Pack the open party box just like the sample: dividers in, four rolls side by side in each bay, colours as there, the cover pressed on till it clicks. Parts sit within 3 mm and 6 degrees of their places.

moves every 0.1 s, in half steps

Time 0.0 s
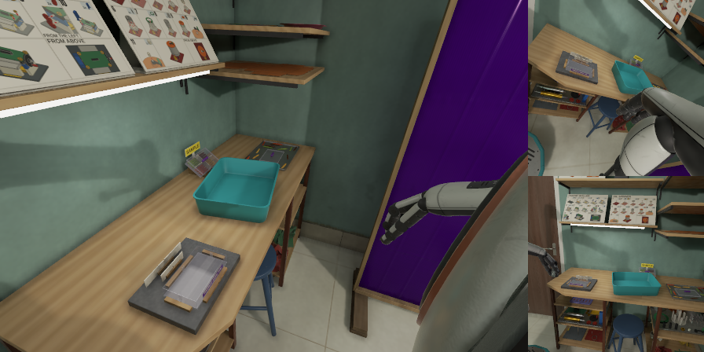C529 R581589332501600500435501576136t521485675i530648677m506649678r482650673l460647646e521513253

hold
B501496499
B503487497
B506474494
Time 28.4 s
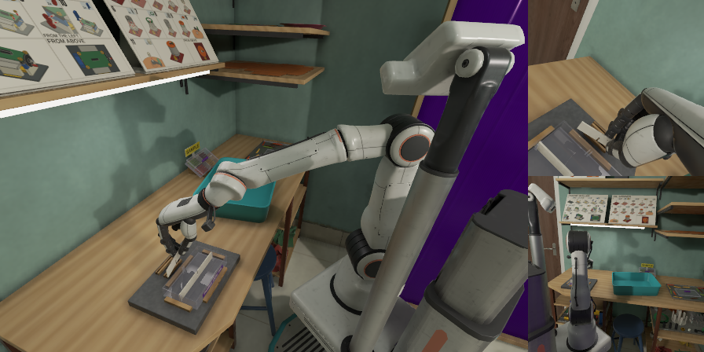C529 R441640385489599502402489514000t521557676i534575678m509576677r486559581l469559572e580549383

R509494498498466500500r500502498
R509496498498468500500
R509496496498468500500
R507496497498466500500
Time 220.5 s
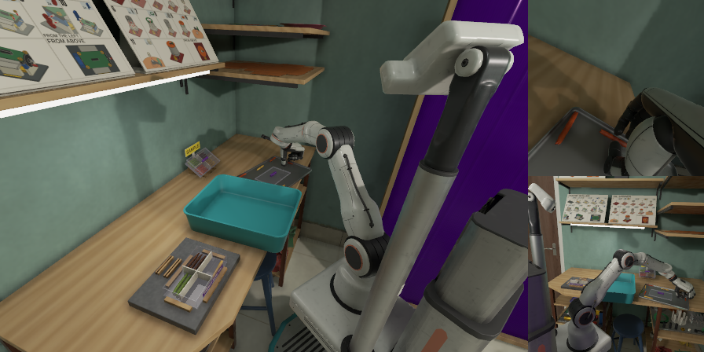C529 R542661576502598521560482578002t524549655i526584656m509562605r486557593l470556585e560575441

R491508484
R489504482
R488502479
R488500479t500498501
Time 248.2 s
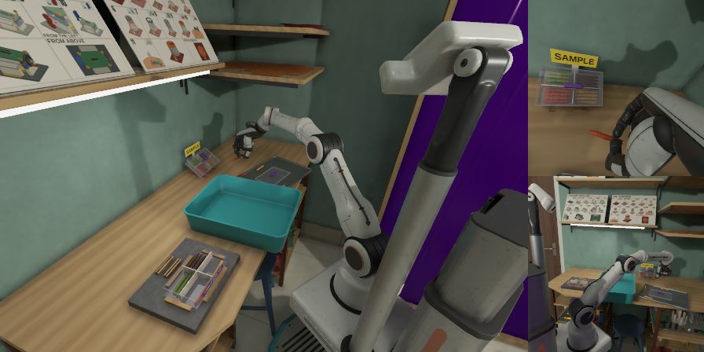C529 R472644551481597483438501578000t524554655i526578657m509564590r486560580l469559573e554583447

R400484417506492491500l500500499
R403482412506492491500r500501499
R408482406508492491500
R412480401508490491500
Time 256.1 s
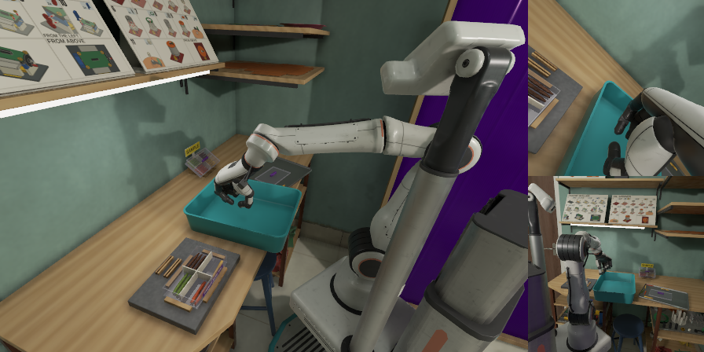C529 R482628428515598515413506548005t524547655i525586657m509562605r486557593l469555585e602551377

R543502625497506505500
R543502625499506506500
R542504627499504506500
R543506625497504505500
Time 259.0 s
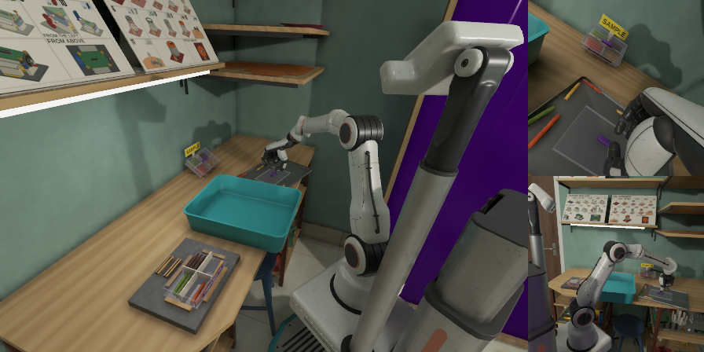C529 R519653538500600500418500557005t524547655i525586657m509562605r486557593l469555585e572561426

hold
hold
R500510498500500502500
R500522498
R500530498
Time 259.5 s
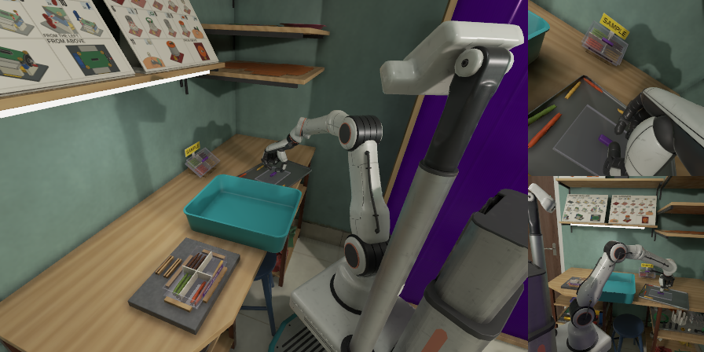C529 R519655538500600500418500557005t524547655i525586657m509562605r486557593l469555585e572561427

R501526496
R501518496
R500510498
hold
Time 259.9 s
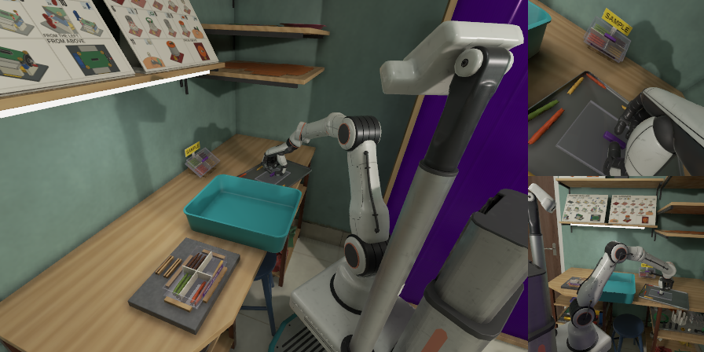C529 R519660537499600500418500557005t524547655i525586657m509562605r486557593l469555585e572562428

hold
hold
Rt500506500i500495500
hold
Ri500495500
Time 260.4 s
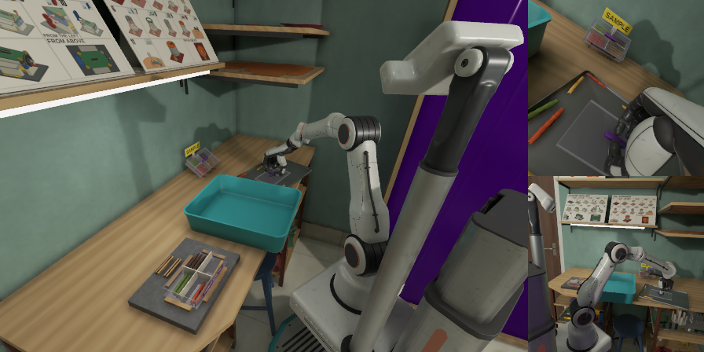C529 R519660537499600500418500557000t524552655i525583657m509561605r486557593l469555585e572562428

Rt500498500i500499500
Rt501503497i501495497m500500499r500500499l501501499
Rt501509494i502490494m500500496r500500496l501501496
Rt502514493i503487493m500500495
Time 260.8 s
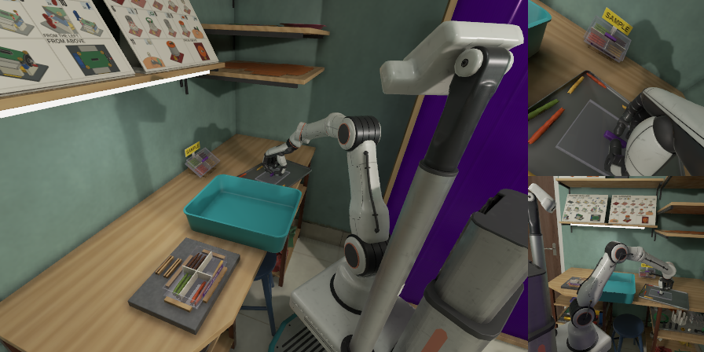C529 R519660537499600500418500557000t525552653i526581656m509562602r486557591l470556582e572562428

Rm500500495r500500496l501501496
Ri502487494m500500495r500500496l501501496
Rt501513494m500500496r499500496
Rm500500496r499501496l500501497
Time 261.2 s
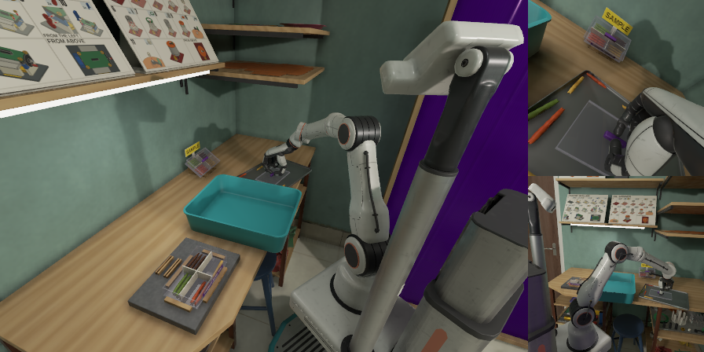C529 R519660537499600500418500557000t524553654i526580656m509562596r486557586l470557577e572562428

Rt502514494m500500496r500501496l500501497
Rm500500496r500501496l500501497
R500492498m500501496r500501497l500501497
R500482498
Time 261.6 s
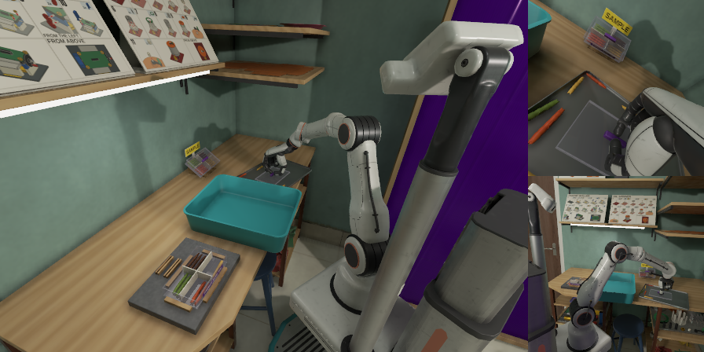C529 R519659537499600500418500557000t524553654i526581657m509562591r486558581l469559574e572562427

R504474503m500502498r499502498l500501498
R509474508
R519478518
R531484529r500502499
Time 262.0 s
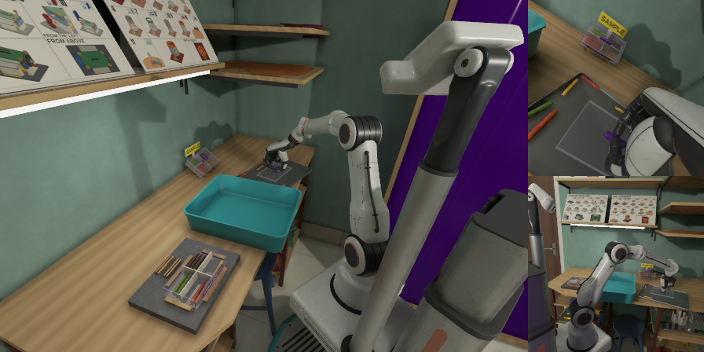C529 R522654540500600500418500557000t524553654i526581657m509564589r486560580l469560572e573562428

R542490543
R551496553
R555502554
R548508546
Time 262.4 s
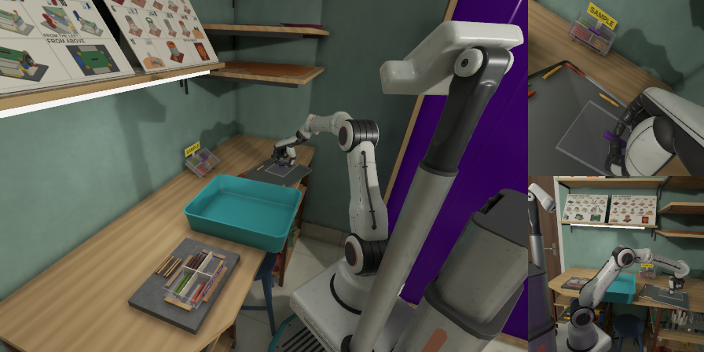C529 R533654551499600499418500557000t524553654i526581657m509564589r486561579l469560572e575567436

R534512533
R522518521
R511518508502502500500
R504518503
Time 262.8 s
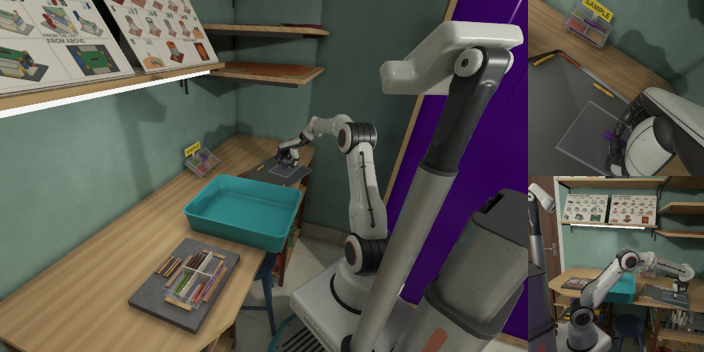C529 R537658556499600500418499558000t524553654i526581657m509564589r486561579l469560572e577571441

R502512498t501507497i501493497
R500506498t499500500i500499500
R500500498t500499500i500501500
Rt500498500i500502500
Rt501498500i500502500
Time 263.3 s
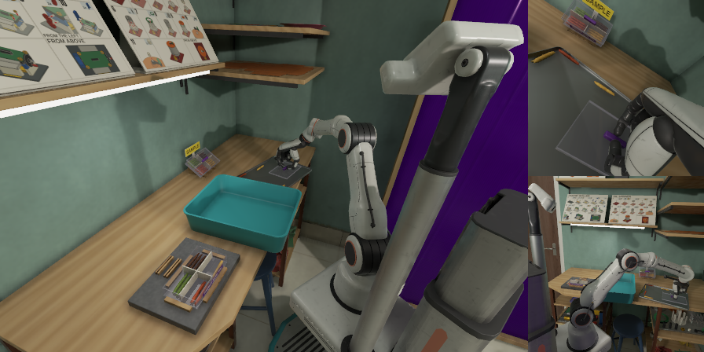C529 R537660556499600500419499558001t524551654i526582657m509564589r486561579l469560572e577571441

Rt500497500i499503500
Rt500495500i499505500m500499506r500498505l501498505
Rm500499508l500498504
R500490498m500500508r500497509l501497508
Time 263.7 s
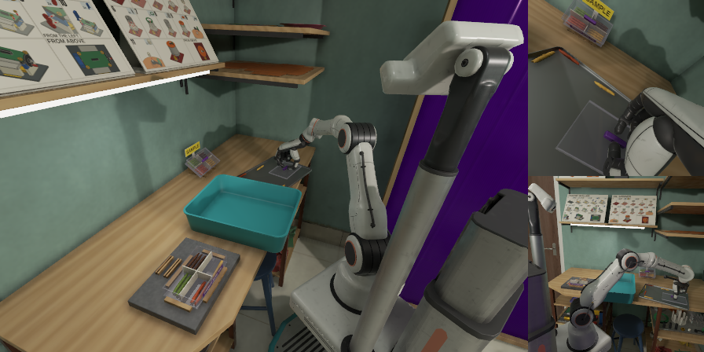C529 R537660556499600500419499558007t524546654i525587657m509563596r486559584l469557576e577571441

R500482498t500503500i500498499m499499511r500498510l501498509
R500470498
R500462498t500501500i500499500
R500468498t501500500i500499500
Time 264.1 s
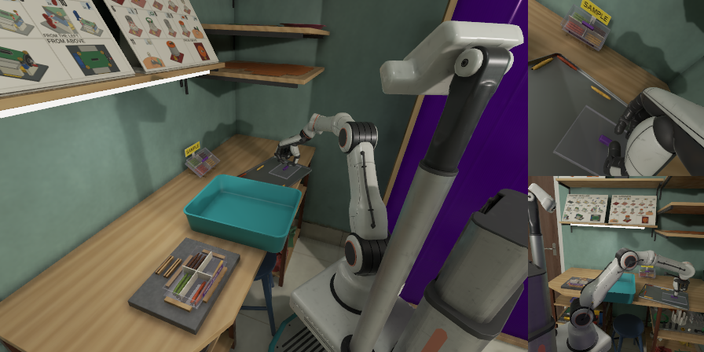C529 R537653556499600500419499558004t524548654i525587657m509561605r486557593l470556584e577570440

Rt500502499i500497499m500501499r500500499l500500499
Rt501505498i501495498m500500495r500500496l501500496
Rt500499500i500499500m500500499r500500499l501500500
Rt500499500i500500501m500500502r500500502l500500502
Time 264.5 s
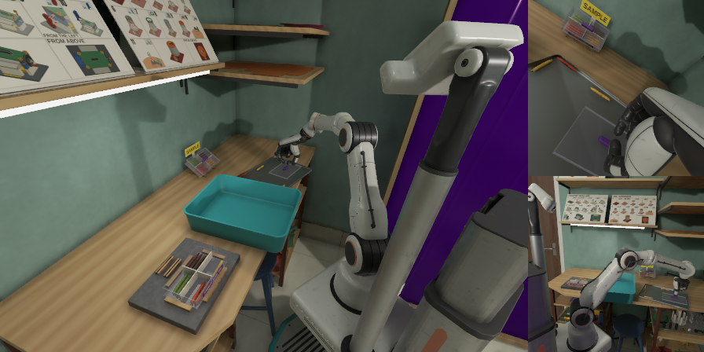C529 R537653556499600500419499558001t525550654i526584656m509561602r486557591l470556583e577570440

R494492499502496500500t500498501
R484484501502492500500t500500501m500501502l500500501
R467486504506484501500
R450494504512472502500
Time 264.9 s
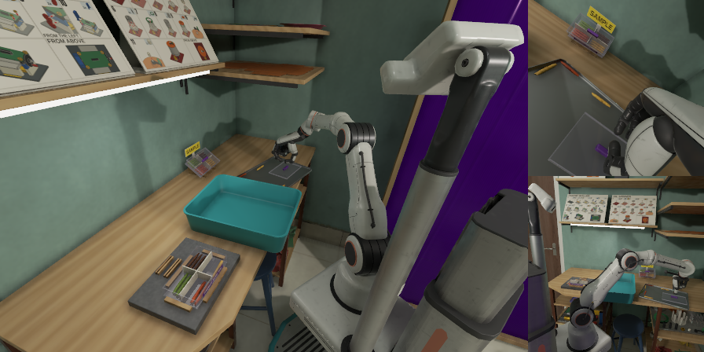C529 R532651557499600504413497550002t525549655i525585657m509562605r486557594l470556585e576571441

R438500504516464503500
R433504507515458505500
R433506507515456507500
R433508507516456509500
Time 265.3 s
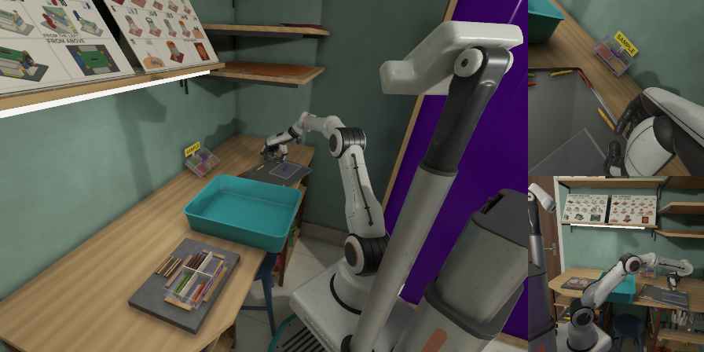C529 R517652559493599514402490519002t525549655i525585657m509562605r486557594l470556585e572577447

R437506508514460511500
R441506509512464511500
R452510507509472508500
R469512504505482507500
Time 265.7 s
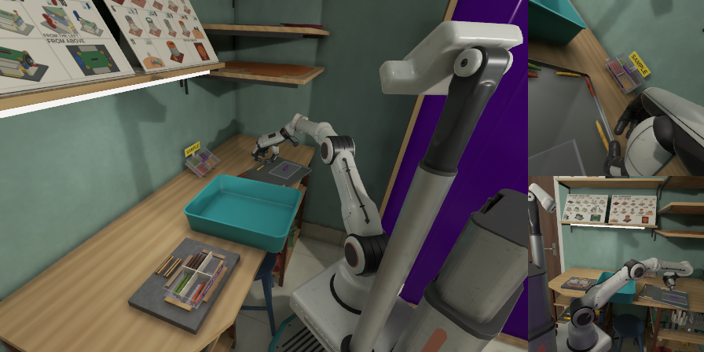C529 R505654561483597519401484493002t525550655i525585657m509562605r486557594l470556585e568588455

R484508501
hold
hold
R502498498500500500500
hold
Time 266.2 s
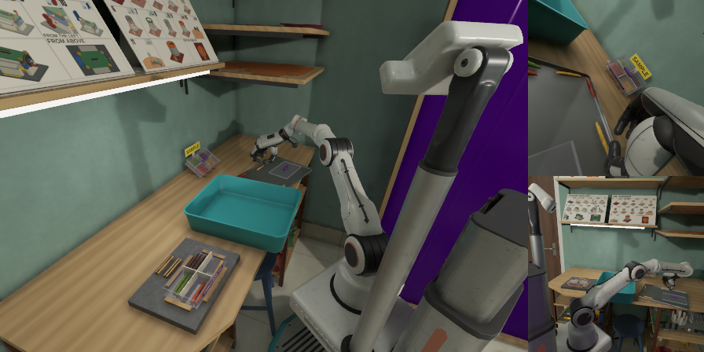C529 R503655562482596519402483491002t525550655i525585657m509562605r486557594l470556585e567590456

hold
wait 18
R503514496502502500500
R505528495502506500500
R505532497
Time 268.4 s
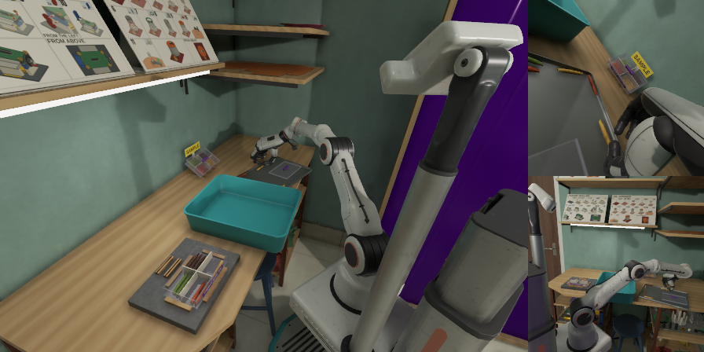C529 R504659561482596520402483493002t525550655i525585657m509562605r486557594l470556585e568589455

R502522498
R506514499
R511502498
R519500498
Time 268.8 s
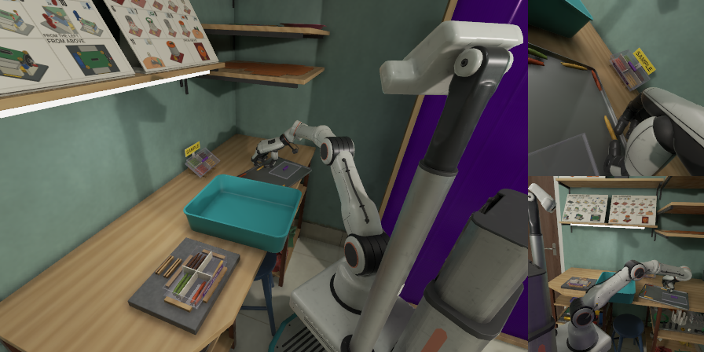C529 R505662562482596520402483494001t525551654i525585657m509562605r486557594l470556585e568588455

R523498498
R513490498t500498501
R500484498498502502500t499498501
R496484499489514502500
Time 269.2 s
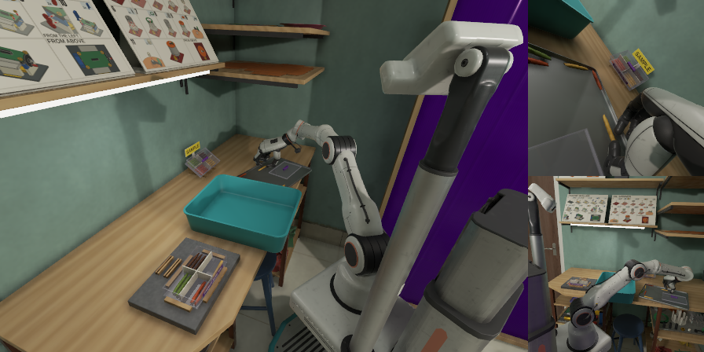C529 R507660561482596520402482495003t525549655i525585657m509562605r486557594l470556585e569588455

R500488502481526502500
R500490500477530502500
R500490500477530502500
R500492500477532502500
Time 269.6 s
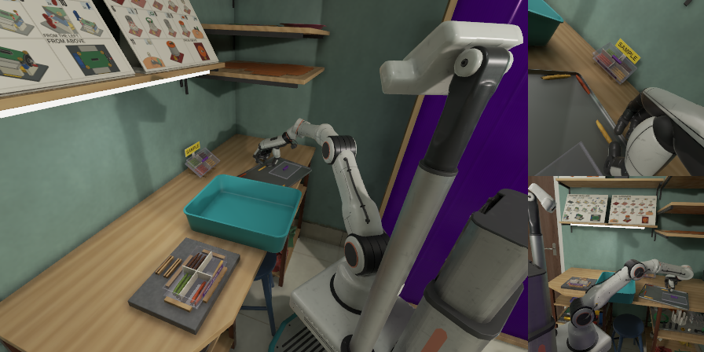C529 R507659561483598507403482519003t524549655i525585657m509562605r486557594l470556585e569587455

R502492500479530504500
R502492500479530504500
R504492501477530502500
R502494498477530502500
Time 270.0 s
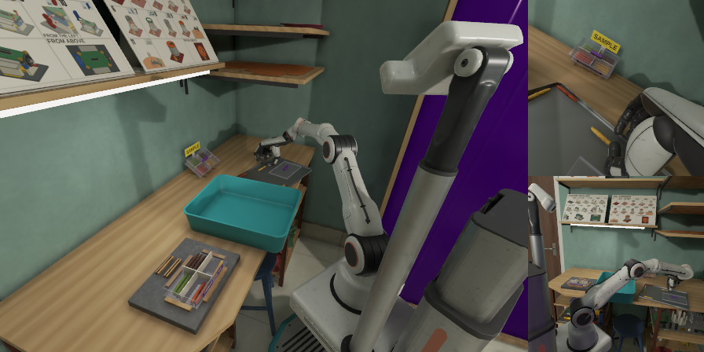C529 R508658561481598493411486544003t524549655i525585657m509562605r486557594l470556585e569587454

R502494500479532502500t501500500
R502492500479530502500
R502492498479530502500
R504494499477530502500
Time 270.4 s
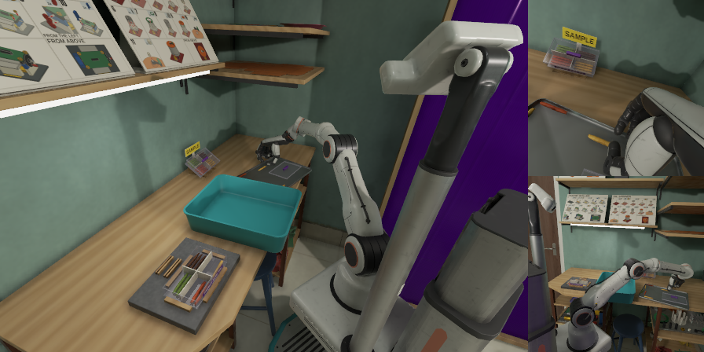C529 R508656561476595481425493565003t525549655i525585657m509562605r486557594l470556585e570585453

R504494499479528502500
R502496498487518502500
hold
hold
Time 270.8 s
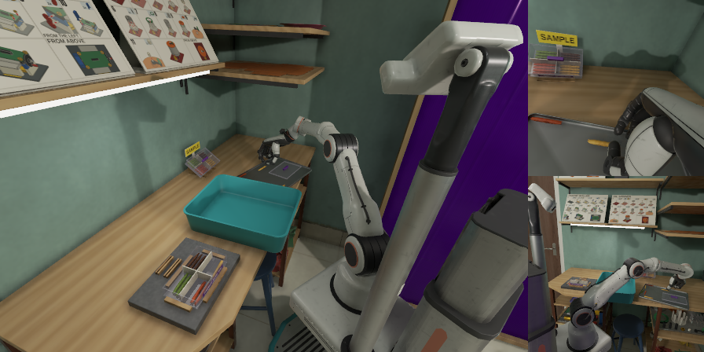C529 R508656560471592475435500576003t525549655i525585657m509562605r486557594l470556585e570585453

hold
R500502498502488500500
R498506498504476503500
R498510498504472503500
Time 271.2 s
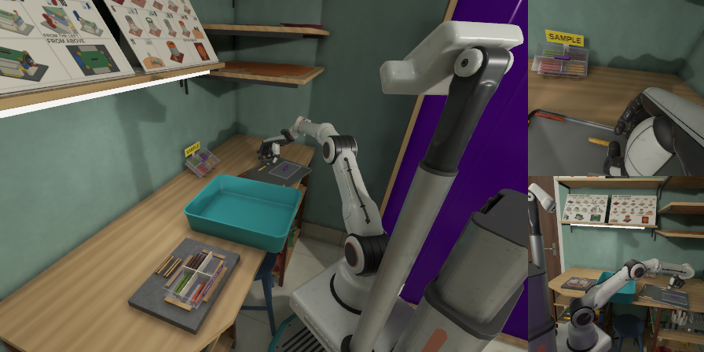C529 R508656560473593474428499570003t525549655i525585657m509562605r486557594l470556585e570588456

R498510498504472503500
R500512498502482502500
R500516498
R500514498
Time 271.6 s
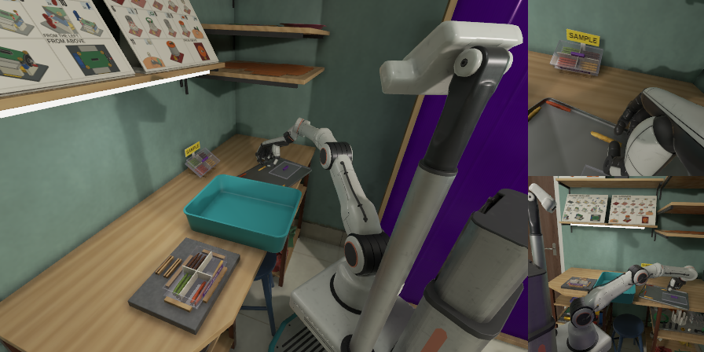C529 R508660560476593472420497559003t525549655i525585657m509562605r486557594l470556585e569596460

R500514498
R500510498
R500506498
hold
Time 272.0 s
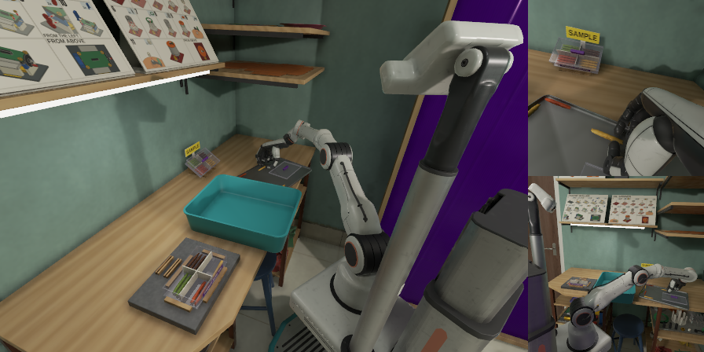C529 R508662560475593472420497559003t525549655i526585657m509562605r486557594l470556585e570596460

hold
Rt499503500i500497500
Rt499505500i500495500
Ri500494500
Rt500504500i501494500
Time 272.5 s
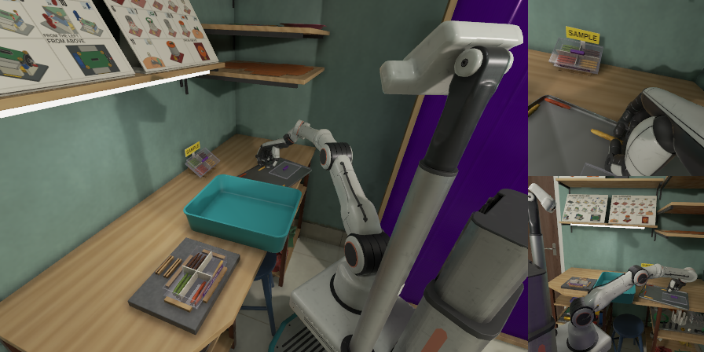C529 R508662560475593472420496559000t524553655i526580657m509562605r486557594l470556585e570596460

Rt500503500i501494500
Rt500504500i500494500
Rt500501498i500498498
Rt501503497i501496497m500500498r500500498l500500498
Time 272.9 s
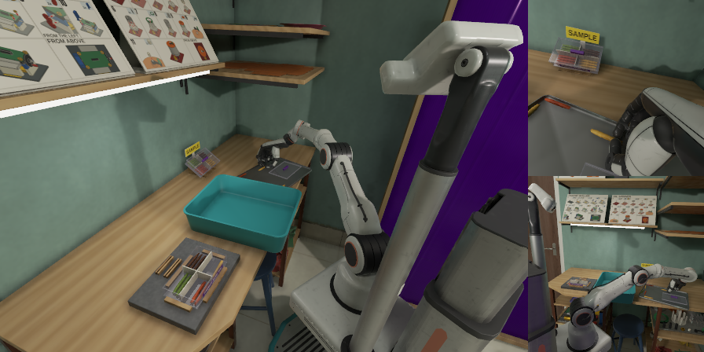C529 R508662560475593472420497560000t524554655i526578657m509562605r486557594l470556585e570596460

Rt501505496i501494496m500500495r500500496l501500496
Rt501506497r500500496l501501496
Rm500500495r500500496l501501496
Rm500500496r500500496l501501496
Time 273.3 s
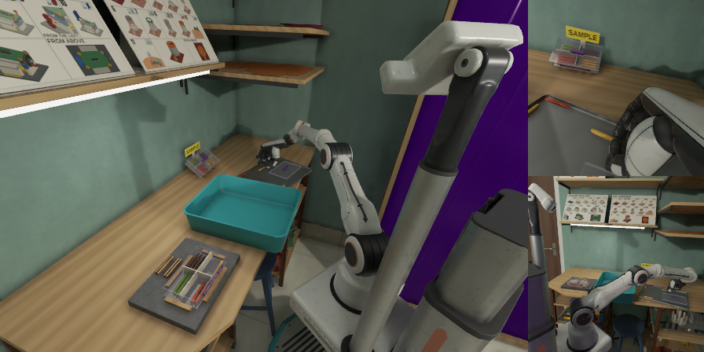C529 R508662560475593472420497559000t524553655i526578657m509562599r486557588l470557579e570596460

Rm500500496r500501496
Rm500500496r500501496l500501497
Rm500500496r500501496l500501497
Rm500500496r499501496l500501497
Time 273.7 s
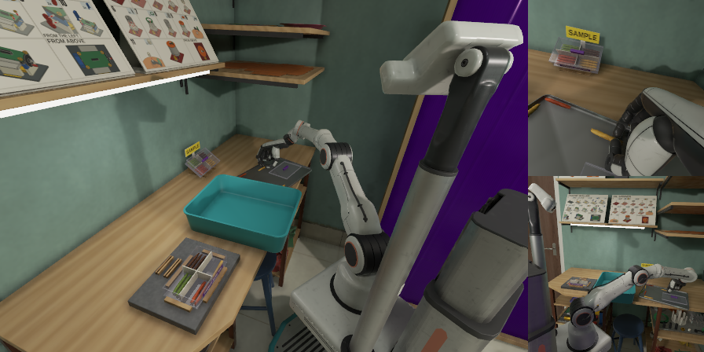C529 R508662560475593472420497559000t524553655i526578657m509562593r486558583l470558575e570596460

R501492496m500500496r499501497l500501497
R502480492
R505462485t501505498i501495498m500502498r500502498l500501498
R509450473500502500500t501503498i501497498
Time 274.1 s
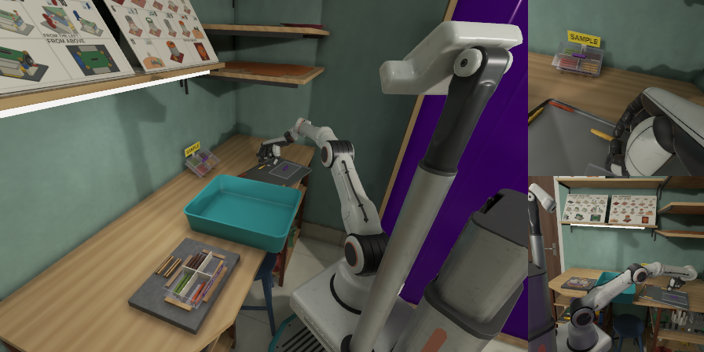C529 R509657558475593472420497560000t524553655i526578657m509564590r486560580l469559572e570593459

R513442454m500500502r500501501l501500501
R518438432500502500500m500499503r500500503l501499503
R519438414t500504498
R515444405498502500500t500505498i500496498r499500500l500500501
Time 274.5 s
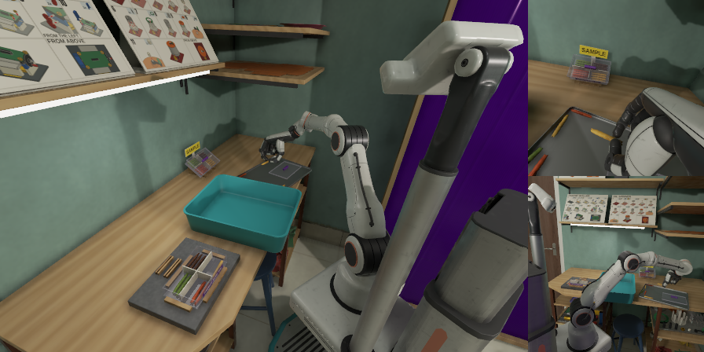C529 R512644542474593473421496561000t524553654i526578657m509563592r486560583l469558575e573574444

R509452394m500501499r499501498l500500499
R505458383t501506498i501495498m500501498r500501497l500501498
R496466375498500498500i501495497m500501498
R487474369t501506497m500500498
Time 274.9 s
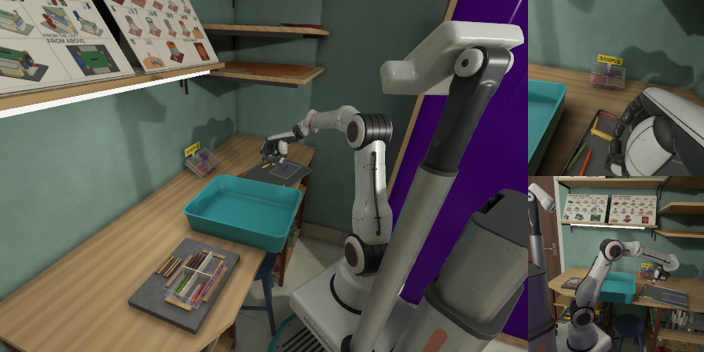C529 R512636517473593474423495563000t524553655i526578657m509564590r486561580l469559573e576558421

R481482372i501494497
R474484373
R466486371
R462488374
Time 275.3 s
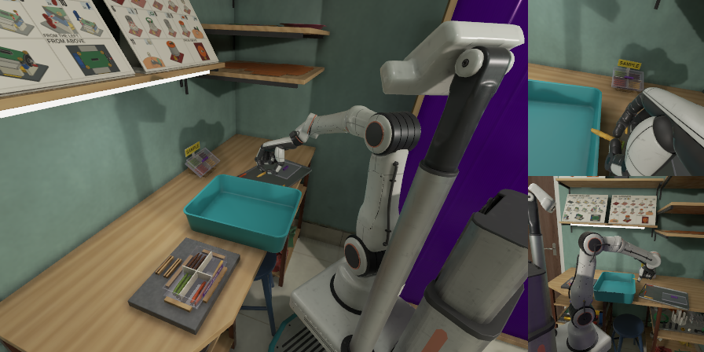C529 R505634489474593474422496563000t524553655i526578657m509564589r486561580l469560573e579550396

R457490375496496499500
R455488377
R453488377500496498500
R452490380505494495500
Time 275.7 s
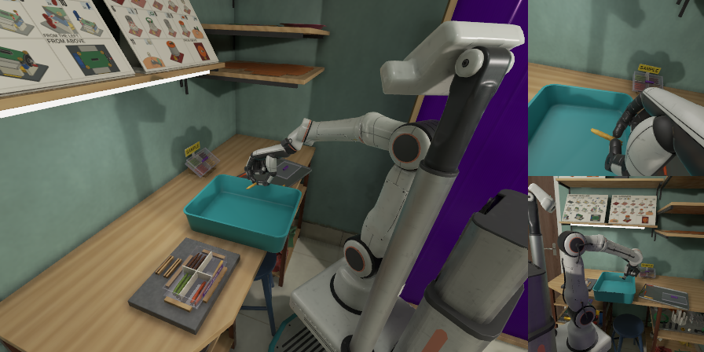C529 R495632462476593474421496561000t524553655i526578657m509564589r486561580l469560573e586549376

R452490382510492490500
R456490393515490485500
R458490402518488483500
R459490406520486483500
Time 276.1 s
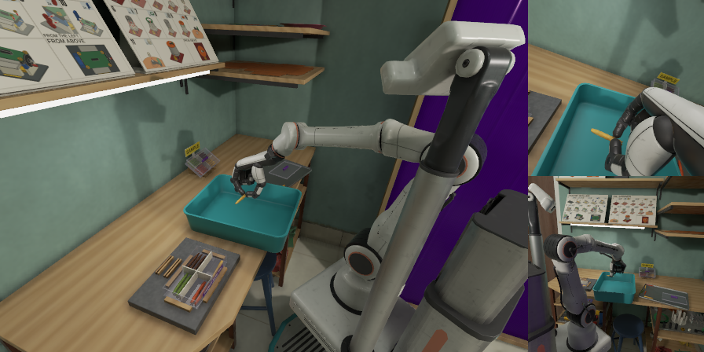C529 R486630440489598485417499555000t524553655i526578657m509564589r486561580l469560573e599552367

R461492407520486483500
R465492409520488483500
R466494412522488484500
R466494414522488484500
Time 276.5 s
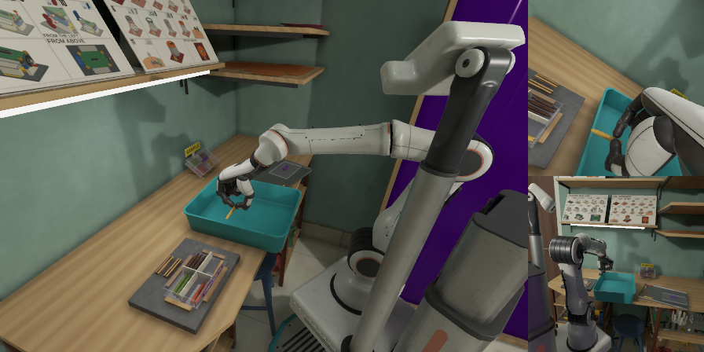C529 R479629421502600502412501547000t524553655i526578657m509564589r486561580l469560573e606553374

R466496412522490484500
R469502410521490486500
R470506406521488486500
R472514405521488486500
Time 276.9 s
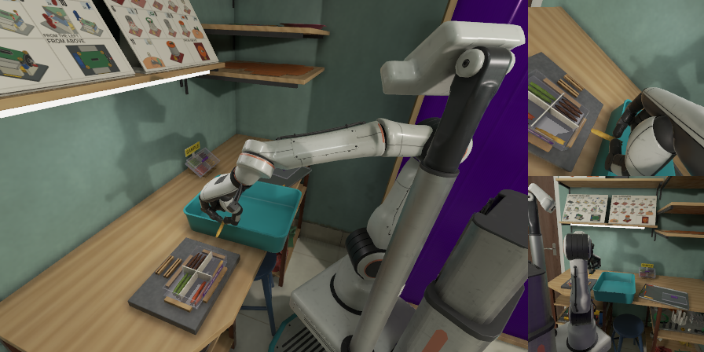C529 R472629401512597520409503541000t524553655i526578657m509564589r486561580l469560573e600551383

R473522401521488488500
R478528416514492491500
R486534438
R493534464498498498500
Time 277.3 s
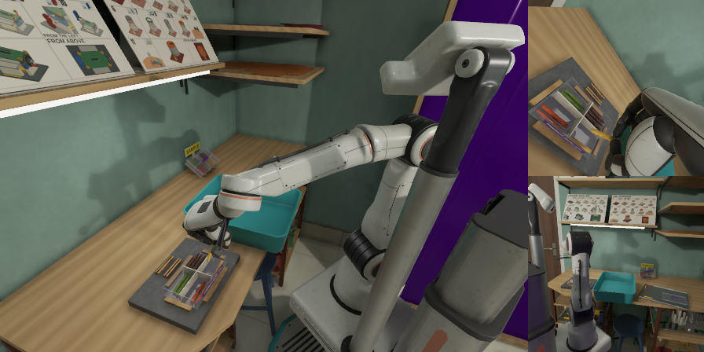C529 R467635385517594531407504538000t524553655i526578657m509564589r486561580l469560573e587549384

R499530484
R501518496i501495497l500500499
Rt501505498i501495498r499501499
Rt500503499i500497499m500500501r499500500l501500500
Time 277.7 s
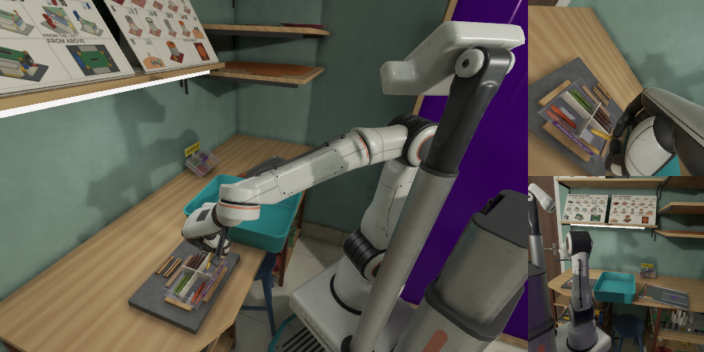C529 R467639383517594530407505537000t524553655i526578657m509564589r486561579l468560572e585549384

Rm500499503r500499502l501499502
Rm500499504r500499503l501498503
Rr500499503l501499503
R502500502
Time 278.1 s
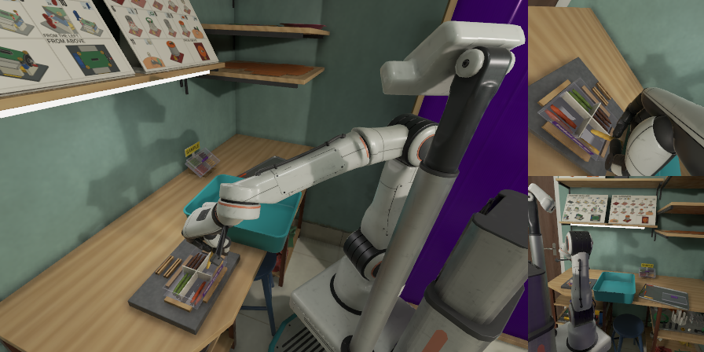C529 R467639383517594530407505537000t524553655i526578657m509563593r486559583l469558575e585549384

R504500503m500500502r500500501
R504500503
hold
hold
R500516498500500502500
